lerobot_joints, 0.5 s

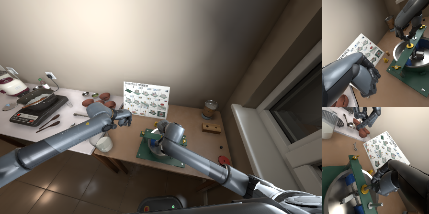R joints 11 30 -51 118 -3 -71 39, 480 -42 203, 10 -8 -99, 92 38 6, 0, tips 17 40 123, 24 52 123, 6 57 125, -14 43 56. L joints 26 65 -45 120 53 -48 16, 532 169 249, 0 -1 -100, -76 65 -1, 0, tips 24 -44 81, 23 -47 123, 6 -43 75, -13 -40 67. Torso joints 803. Base. Head -4 46. Camera 131 -6 799, 69 -5 -72, -7 -100 0
{"right_j1.pos": 11.3, "right_j2.pos": 29.7, "right_j3.pos": -51.5, "right_j4.pos": 117.7, "right_j5.pos": -2.8, "right_j6.pos": -70.8, "right_j7.pos": 39.4, "right_grip.pos": 0, "right_thumb_x.pos": 16.8, "right_thumb_y.pos": 39.5, "right_thumb_z.pos": 122.7, "right_index_x.pos": 23.9, "right_index_y.pos": 51.9, "right_index_z.pos": 123.0, "right_middle_x.pos": 5.6, "right_middle_y.pos": 56.7, "right_middle_z.pos": 124.6, "right_ring_x.pos": -13.6, "right_ring_y.pos": 42.8, "right_ring_z.pos": 56.1, "left_j1.pos": 25.8, "left_j2.pos": 65.4, "left_j3.pos": -45.5, "left_j4.pos": 119.8, "left_j5.pos": 53.2, "left_j6.pos": -48.4, "left_j7.pos": 16.3, "left_grip.pos": 0, "left_thumb_x.pos": 23.5, "left_thumb_y.pos": -44.0, "left_thumb_z.pos": 80.7, "left_index_x.pos": 23.5, "left_index_y.pos": -46.9, "left_index_z.pos": 123.4, "left_middle_x.pos": 5.6, "left_middle_y.pos": -43.4, "left_middle_z.pos": 74.9, "left_ring_x.pos": -13.1, "left_ring_y.pos": -40.3, "left_ring_z.pos": 66.6, "t1.pos": 803.0, "forward.pos": 0.0, "left.pos": 0.0, "turn_left.pos": 0.0, "pan.pos": -4.1, "tilt.pos": 46.0}

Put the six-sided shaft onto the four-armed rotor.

{"right_j1.pos": 10.8, "right_j2.pos": 29.5, "right_j3.pos": -51.8, "right_j4.pos": 116.2, "right_j5.pos": -3.5, "right_j6.pos": -69.2, "right_j7.pos": 39.7, "right_grip.pos": 0, "right_thumb_x.pos": 14.3, "right_thumb_y.pos": 54.5, "right_thumb_z.pos": 116.7, "right_index_x.pos": 23.9, "right_index_y.pos": 49.7, "right_index_z.pos": 122.1, "right_middle_x.pos": 5.6, "right_middle_y.pos": 42.6, "right_middle_z.pos": 116.8, "right_ring_x.pos": -13.3, "right_ring_y.pos": 42.1, "right_ring_z.pos": 56.8, "left_j1.pos": 25.7, "left_j2.pos": 65.4, "left_j3.pos": -45.5, "left_j4.pos": 119.8, "left_j5.pos": 53.2, "left_j6.pos": -48.4, "left_j7.pos": 16.3, "left_grip.pos": 0, "left_thumb_x.pos": 23.5, "left_thumb_y.pos": -44.1, "left_thumb_z.pos": 80.8, "left_index_x.pos": 23.6, "left_index_y.pos": -46.8, "left_index_z.pos": 123.2, "left_middle_x.pos": 5.6, "left_middle_y.pos": -43.4, "left_middle_z.pos": 74.8, "left_ring_x.pos": -13.1, "left_ring_y.pos": -40.3, "left_ring_z.pos": 66.5, "t1.pos": 803.0, "forward.pos": 0.0, "left.pos": 0.0, "turn_left.pos": 0.0, "pan.pos": -4.2, "tilt.pos": 45.9}
